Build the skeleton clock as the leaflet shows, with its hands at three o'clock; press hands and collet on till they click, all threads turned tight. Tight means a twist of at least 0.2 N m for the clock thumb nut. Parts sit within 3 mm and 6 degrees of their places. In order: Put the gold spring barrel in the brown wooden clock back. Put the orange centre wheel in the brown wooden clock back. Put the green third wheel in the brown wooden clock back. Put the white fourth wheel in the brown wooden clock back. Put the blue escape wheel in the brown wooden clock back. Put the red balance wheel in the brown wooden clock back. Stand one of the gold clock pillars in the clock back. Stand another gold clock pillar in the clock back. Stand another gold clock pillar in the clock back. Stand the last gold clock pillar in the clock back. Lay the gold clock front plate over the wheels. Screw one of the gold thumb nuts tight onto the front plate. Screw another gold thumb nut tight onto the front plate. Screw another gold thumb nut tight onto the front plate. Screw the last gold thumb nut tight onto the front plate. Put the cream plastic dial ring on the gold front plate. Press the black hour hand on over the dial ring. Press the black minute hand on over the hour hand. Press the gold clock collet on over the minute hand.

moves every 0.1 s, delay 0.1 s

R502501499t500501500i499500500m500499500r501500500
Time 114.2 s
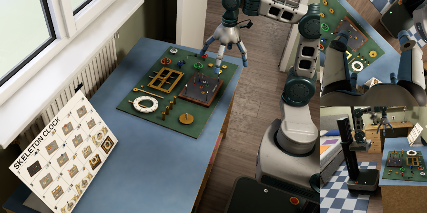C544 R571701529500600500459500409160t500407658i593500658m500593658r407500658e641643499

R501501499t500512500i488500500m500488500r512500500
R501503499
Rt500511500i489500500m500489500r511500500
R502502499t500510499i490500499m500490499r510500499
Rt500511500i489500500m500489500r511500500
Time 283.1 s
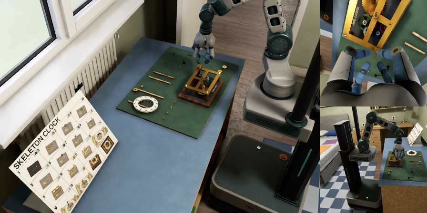C544 R560753600500600500427500569035t500473658i527500657m500527657r473500657e622647582

R518510510500482500500
R518509511500482500500
R518509511500481500500
R518509510501481500500
R518510510501482500500
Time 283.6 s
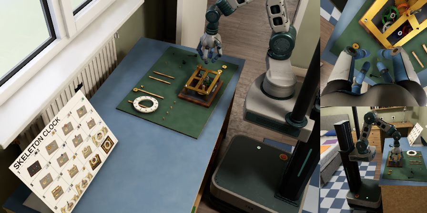C544 R569757606500600499408500540035t500473658i527500657m500527657r473500657e626647584

R518509510500482500500
R518509510500482500500
R518509511500482500500
R517509511500481500500
R518510511500481500500e496509511
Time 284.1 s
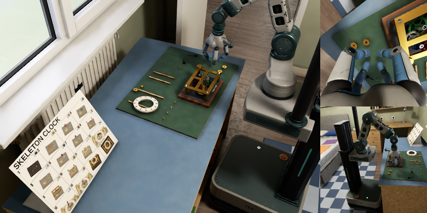C544 R578762612500600500400500507035t500473658i527500657m500527657r473500657e629648586

R518510510501481500500
R518509510501482500500
R517509510500482500500
R517509510500482500500
R517509509500483500500
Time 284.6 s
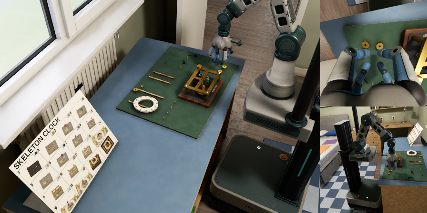C544 R586767618500600500404500473035t500473658i527500657m500527657r473500657e632649589

R515508508500485500500
R511506506500489500500
R507503504501493500500
R503502501
hold
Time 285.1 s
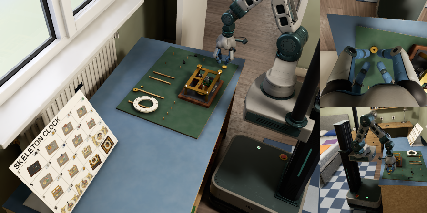C544 R592770622500600500412500453035t500473658i527500657m500527657r473500657e634650591

R501500499500500500500
R501500499
R502501499
R503505498
R506510497
R508518496
R508523495
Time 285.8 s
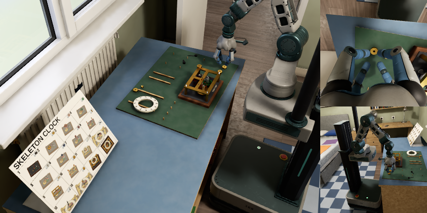C544 R593772621500600500412500453035t500473658i527500657m500527657r473500657e634651592

R506521496
R503515498
R502508499
hold
hold
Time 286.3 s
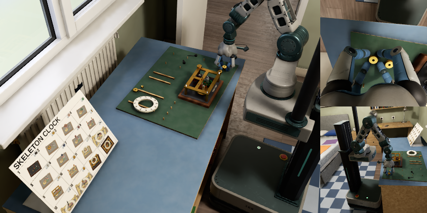C544 R595780620500600500412500453034t500474658i527500657m500527657r473500657e630654595

Rt500505500i495500500m500495500r505500500
hold
Rt500506500
Rt500507499i495500500m500495500r505500500
Rt500507499i495500500m500495500r505500500
Rt500507499i495500500m500495500r505500500
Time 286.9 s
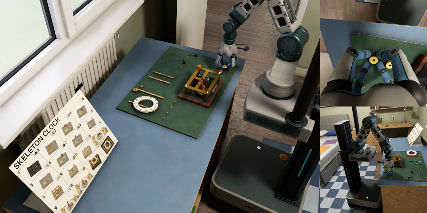C544 R596780621501600500412501453027t500477658i522500657m500523658r478500657e630654594

Rt500506500i499500500m500495500r500500499
Rt500503498i495500498m500496498r505500498
Rt500504497i493500496m500494496r507500496
hold
R500501499i494500497m500494497
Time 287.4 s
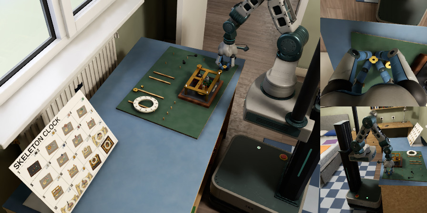C544 R595780620500600500412501453020t500481658i519500658m500520658r480500657e630654594

R500497499r506500498
R501490499
R502483499
R501480499500496500500
R499482498500489500500
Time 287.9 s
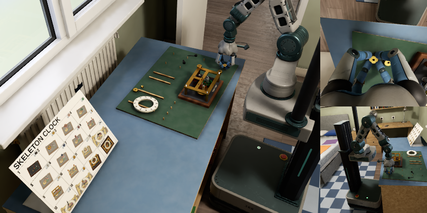C544 R595776620500600500412500453020t500481657i519500657m500520657r480500657e632652593

R498486494500483500500
R498488490500481500500
R497490488500480500500
R496492487500480500500
R496493486500481500500
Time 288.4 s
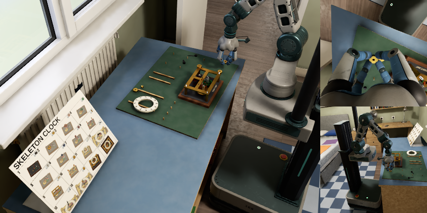C544 R594768617500600500429500430020t500481657i519500657m500520657r480500657e636648588

R496493485499481500500
R495493485499481500500
R495494486500481500500
R496494486500481500500
R496493485500481500500
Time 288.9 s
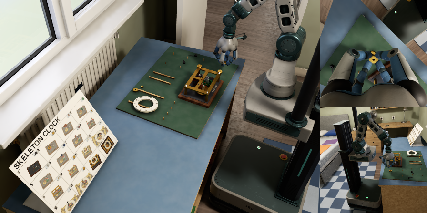C544 R591765610500600500458500409020t500481657i519500657m500520657r480500657e638646584

R496493485500481500500
R495493485500481500500
R496493486499481500500
R496493486499481500500
R496493485500481500500
